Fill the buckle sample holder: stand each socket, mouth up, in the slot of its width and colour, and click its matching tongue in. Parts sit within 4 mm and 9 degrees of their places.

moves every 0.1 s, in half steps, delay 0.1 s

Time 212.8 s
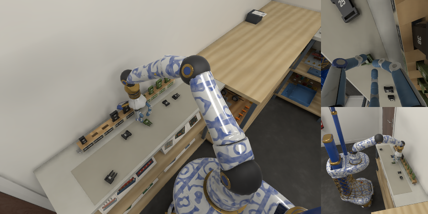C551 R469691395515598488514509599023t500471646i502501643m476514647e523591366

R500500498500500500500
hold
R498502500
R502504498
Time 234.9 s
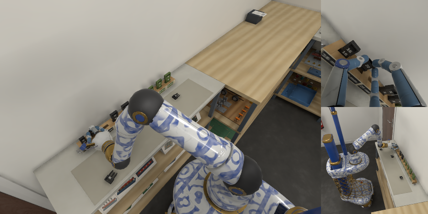C551 R412678368432521570558457569019t500475647i502501643m479513648e487590329

R504502499491504507500
R502506500
R502506502
R505504503
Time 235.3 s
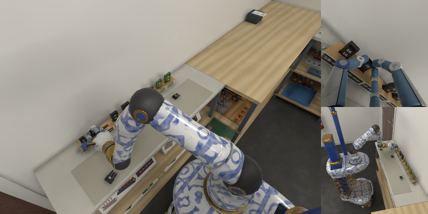C551 R413679368432522570561463570019t500475647i502501643m479513648e487590330

R505504503
R502506502
R498506500502500498500
R495508497505500495500
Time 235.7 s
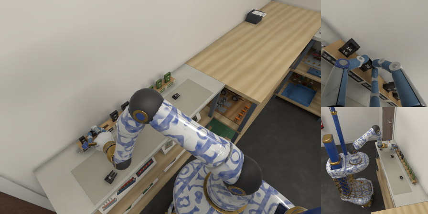C551 R414680368432522571561462570019t500475647i502501643m479513648e486591330

R495508495509500493500
R495508495511500490500
R497510496507500493500
R500510498505500495500
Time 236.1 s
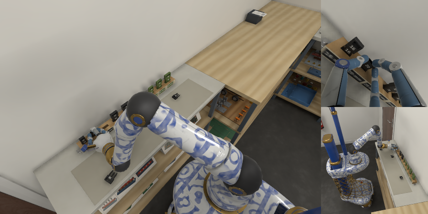C551 R413682368433521572559456568019t500475647i502501643m479513648e485593328

R500510498
hold
R500502500
hold
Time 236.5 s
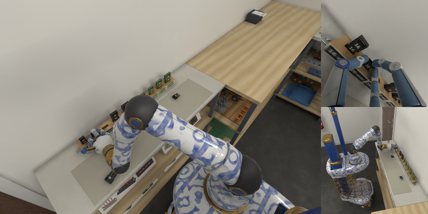C551 R413684367434521572558453566018t500475647i502501643m479513648e483594328

hold
Rt500499500m498501500
Rt500495500m497502500
Rt500496499m496502500
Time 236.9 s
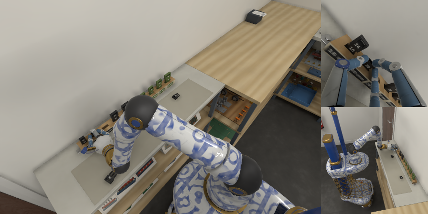C551 R413684367434521572558453567019t500475647i502501643m479514648e483594328

Rt500496500m498501500
Rt500499500m499500499
Rt500501500m500499499
Rt500501500
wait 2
R521494491499498496500
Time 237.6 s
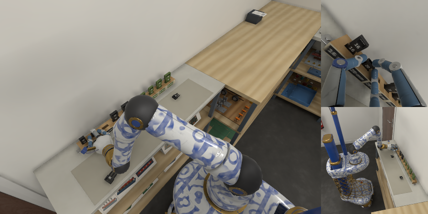C551 R413684367434521572558453567023t500471646i502501643m476514647e483594328

R546486485498496488500
R578484497501494476500
R602488518504492461500
R615492542506490447500
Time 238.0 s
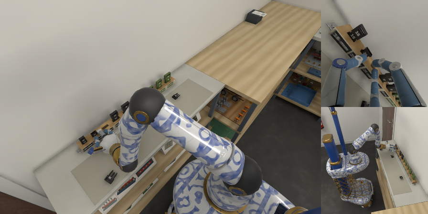C551 R427681367435531569546444569023t500471646i502501643m476514647e491583328

R617494558505488437500
R615496570504486433500
R612500577502484433500
R609502583499484436500
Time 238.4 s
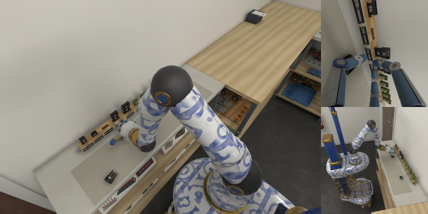C551 R451681380448556565509428569023t500471646i502501643m476514647e506568328

R605502586495482438500
R604502588493478438500
R602504590491474439500
R600506593488468441500
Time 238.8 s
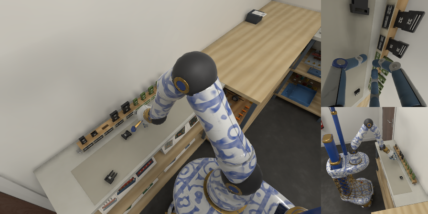C551 R473683398467577555467436570023t500471646i502501643m476514647e516563331

R598506593484464442500
R598508595482460442500
R594510592478454443500
R587512588476452445500
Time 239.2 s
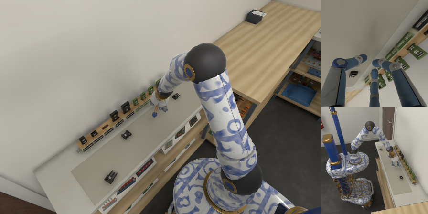C551 R494685417489592536426468559023t500471646i502501643m476514647e524567344

R580514579473452449500
R563516562474456457500
R549516547477464467500
R533518532485476478500
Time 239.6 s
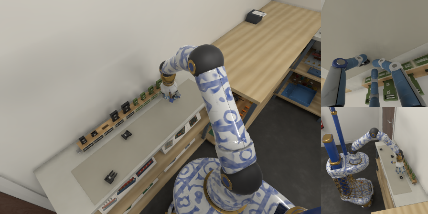C551 R509688430510598518406503534023t500471646i502501643m476514647e528578358

R519520518490488485500
R509514507
R502504502500498498500
R500500500
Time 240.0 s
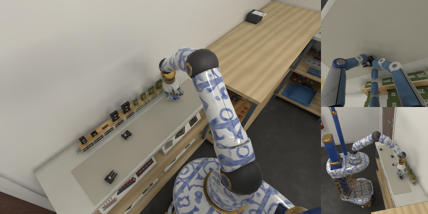C551 R512691432515598514405511528023t500471646i502501643m476514647e527582362

hold
hold
hold
R498500500
R497504505
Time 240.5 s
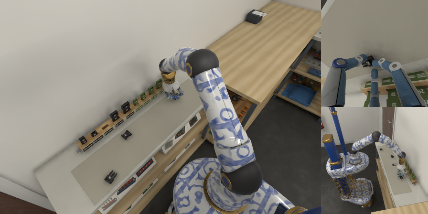C551 R511691432515598514405510528023t500471646i502501643m476514647e527582362

R495508507
R497510505500502500500
R498510500
R500510500
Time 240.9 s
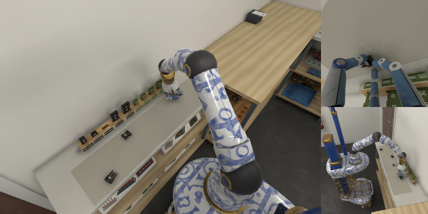C551 R511693433515598514405511529023t500471646i502501643m476514647e526584363

R500512500
R500512500
R500508500
R500506500
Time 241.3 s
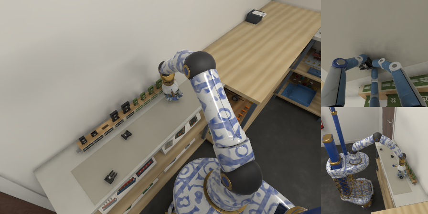C551 R511696433515598514405511529023t500471646i502501643m476514647e526585363

hold
Rm499500500
Rm499500500
Rm498500500
Rt500504501m502498500
Rm503498501
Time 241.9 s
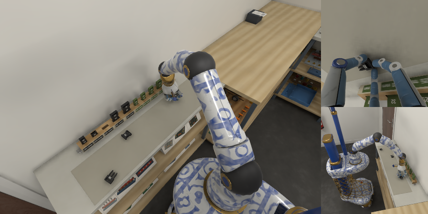C551 R511696433515598514405510529023t500472647i502501643m476514646e526585363

Rt500505500
Rt500505500
Rt500505499m503499501
Rt500506499
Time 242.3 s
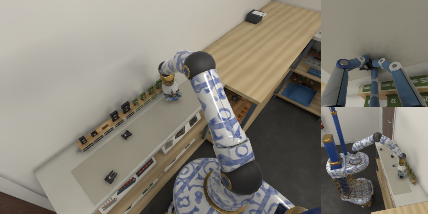C551 R511696433515598515405510529019t500477647i502501643m477514648e526585363

Rt500507498
Rt500508497
hold
Rt500507497
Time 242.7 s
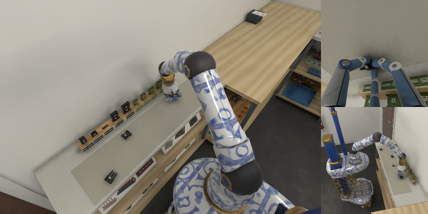C551 R511696433515598515405510529017t500480647i502501643m477515648e526585363

Rt500506497
Rt500504497
Rt500503498
Rt500502499
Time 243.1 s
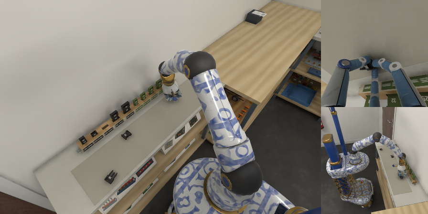C551 R511696433515598515405510529017t500480646i502501643m477515648e526585363

Rt500502500
R498500498500500500500t500501500m502499499
R488484488505504505500t500502501m502499500
R472466474510514513500
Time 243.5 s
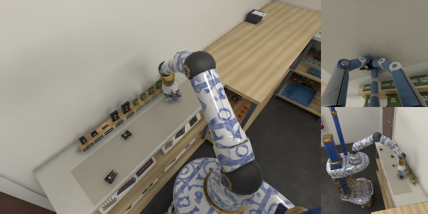C551 R510695433515598515405510529018t500479647i502501643m477515649e526585363

R448456451518530526500t500503500
R428458434524544537500t500503499
R416462419525552545500t500502498
R409466414522552551500t500500498
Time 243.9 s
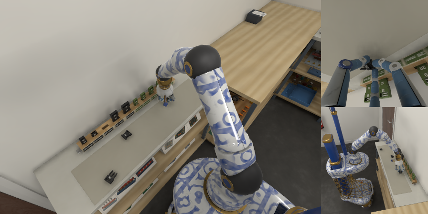C551 R498687422500596528416485551018t500480647i502501643m476516649e524573352

R407470412518550554500t500498499
R404472411514548557500t500498499
R404476411512544557500
R405478413510540557500t500503500
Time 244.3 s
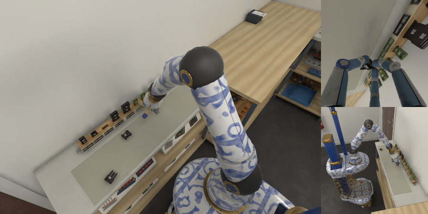C551 R475679402474585547457447573019t500477646i502501643m477515649e517562330

R401478413508536557500t500503502
R401478417508530555500e476500461
R397480418506526558500t500504501e472508474
R398482422506522558500t500505499
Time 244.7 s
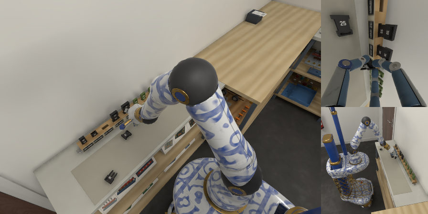C551 R453674385455567560501434575018t500478648i502501643m477515649e511562319

R392484423507518560500t500504498
R390484427509514561500
R390488435509510561500
R393492447508506557500
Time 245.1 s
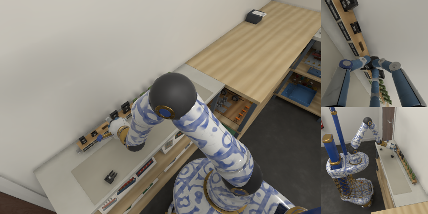C551 R430670370440540569538438569018t500480647i502501643m477516649e499570316

R404498465507502546500
R423504485505498532500
R445508500505498518500
R467508507503498510500
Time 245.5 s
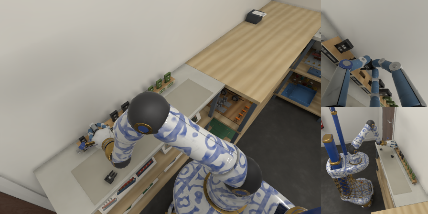C551 R414670366434522571553447566018t500480647i502501643m477516649e488581315

R485504506
hold
hold
hold
R498502498503502495500
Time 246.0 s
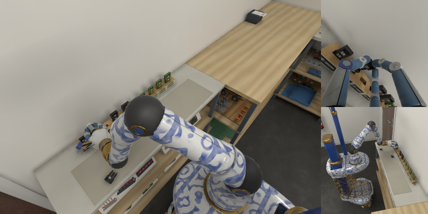C551 R412671367433521571553447566018t500480647i502501643m477516649e487583316

R495504495507508491500
R495506495507510491500
R498506498
R500506500
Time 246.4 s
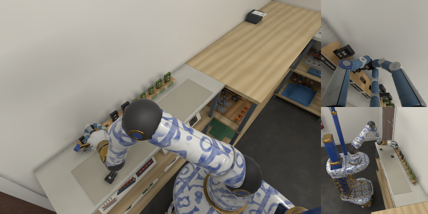C551 R411671366437521574553442562018t500480647i502501643m477516649e485584314

R500510500
R500512500
R500512500
R502510502
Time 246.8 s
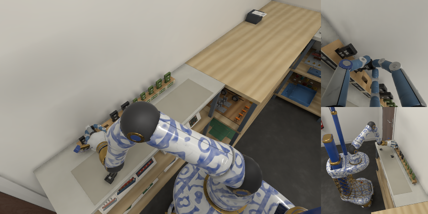C551 R411674366437521575554442561018t500480647i502501643m477516649e484586314

R500510500
R500512500
R500512500
R500510500
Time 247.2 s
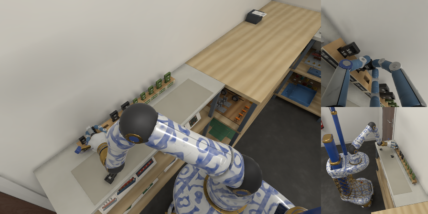C551 R411676366437521575554442561018t500480647i502501643m477516649e483587314

R500510500
R500508500
R500508500
R502506502
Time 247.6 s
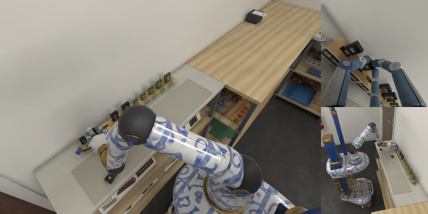C551 R411678366437521575554442561018t500480647i502501643m477516649e482589314

R502506500
R500506500
R500506500
R500506502t500498499
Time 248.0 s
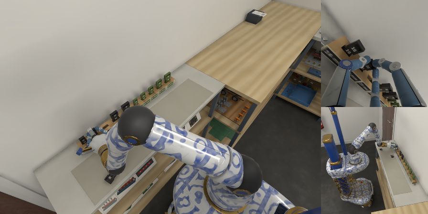C551 R411679366437521575554442561018t500481647i503502643m477517649e482590314

R500506502t500497499i498499499m502497499
R500506500t500497499i497498499
Rt500497500i495497498m501498500
Rt500500501i494497497m501498500
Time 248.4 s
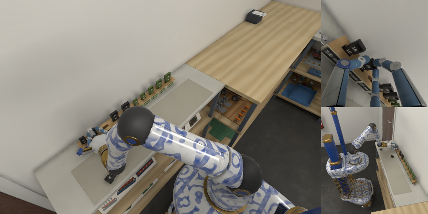C551 R412680366437521575554442561021t500478646i505502644m478517649e481591314

hold
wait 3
Rt500496499i499500500m495497499
hold
Rt500495499m495497499
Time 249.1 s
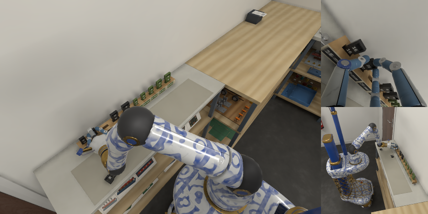C551 R412680366437521575554442561022t500477647i505503645m477517649e481591314

Rt500495500m495498499
Ri498499499m497501499
Rm500501499
Rm503501498
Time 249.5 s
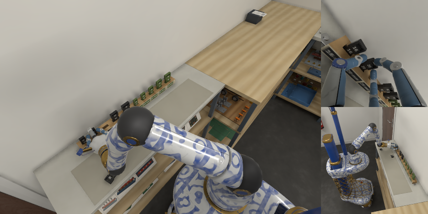C551 R411680366437521575554442561030t500470646i506504646m471515647e481591314

Ri499499499m503501499
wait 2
R517492492499494490500
R534484483495488479500
R546482483489476463500i499500499
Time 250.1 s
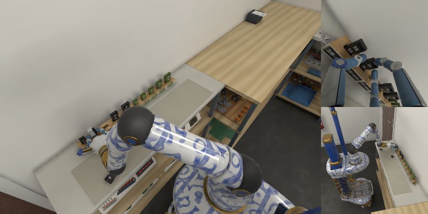C551 R414679365436525573549440563029t500470646i506504645m474515646e484585314

R549490491485466450500
R550498499486460441500
R547502503487456437500
R543506506489454437500
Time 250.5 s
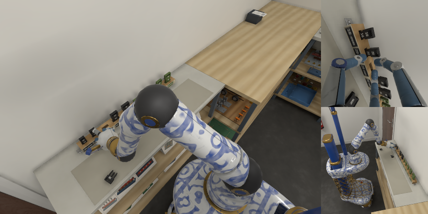C551 R423679362435554553510436576029t500470646i506504645m474516646e499570317

R542508508491452437500
R540508510495448436500
R538510513497444436500
R534512513499444436500
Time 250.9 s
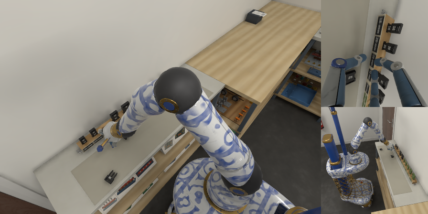C551 R432681363451582529455448573029t500470646i506504645m474516646e506565321

R532514514501444435500
R528516512503444435500
R524518511503448435500
R519520507502454441500
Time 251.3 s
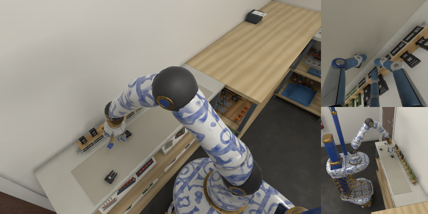C551 R439685365484597516413478545029t500470646i506504645m474516646e500571323

R515520506501464451500
R511522505499474464500
R506524501499484476500
R502516502
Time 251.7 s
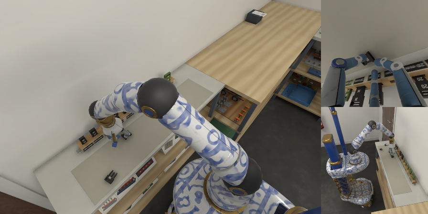C551 R443689365509598515403506524029t500470646i506504645m474516646e494578325

hold
R500500500
hold
hold
hold
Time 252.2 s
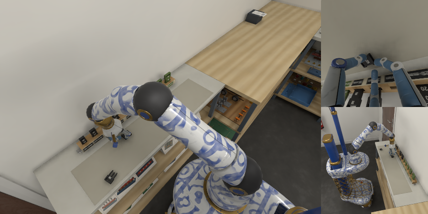C551 R443692366514598515403510521029t500470646i506504645m474516646e492580325

Rt500498500i496497498m499500500
hold
hold
hold
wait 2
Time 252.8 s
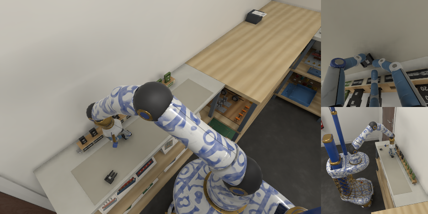C551 R443692366514598515403510521028t500468646i502502643m473516647e492580325

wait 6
R502500498
hold
R500500500
hold
hold
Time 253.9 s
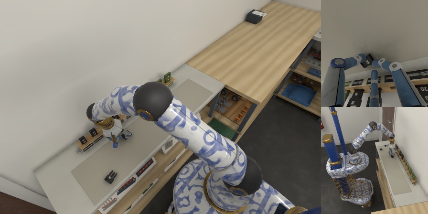C551 R443692365514598515403510521028t500468646i502502643m473516647e492580325

R502504498
R501508496500502500500
R499510496
R500510498
